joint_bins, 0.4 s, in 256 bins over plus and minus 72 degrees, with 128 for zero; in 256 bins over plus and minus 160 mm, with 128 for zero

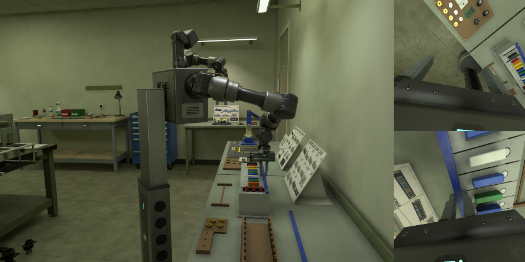R joints 74 36 -108 107 -67 -20 104, 426 -247 128, 0 0 -100, -82 57 0, 15. L joints 132 39 -131 100 -73 29 144, 521 362 477, 0 0 -100, 0 -100 0, 110. Torso joints 920. Base. Camera -575 -1522 605, 43 89 -15, 90 -43 -2

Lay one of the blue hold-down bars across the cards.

128 128 128 128 128 128 128 71 128 128 128 128 128 128 128 255 128 128 128 128
